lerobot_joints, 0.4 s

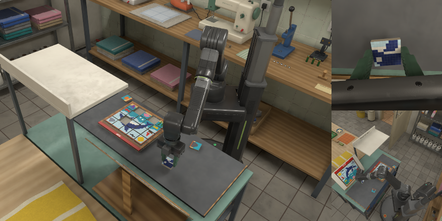R joints -72 52 71 0 57 14, 298 537 78, 0 0 -100, -85 53 0, 47. Torso joints 452. Base. Camera 359 1421 1081, -2 -77 -63, -100 -2 6
{"j1.pos": -72.4, "j2.pos": 51.5, "j3.pos": 71.2, "j4.pos": 0.1, "j5.pos": 57.1, "j6.pos": 14.3, "grip.pos": 43, "t1.pos": 452.1, "forward.pos": 0.0, "left.pos": 0.0, "turn_left.pos": 0.0}

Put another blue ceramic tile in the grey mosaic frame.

{"j1.pos": -62.6, "j2.pos": 46.7, "j3.pos": 80.4, "j4.pos": -0.2, "j5.pos": 53.0, "j6.pos": 6.5, "grip.pos": 34, "t1.pos": 452.1, "forward.pos": -0.2, "left.pos": 0.0, "turn_left.pos": 0.0}
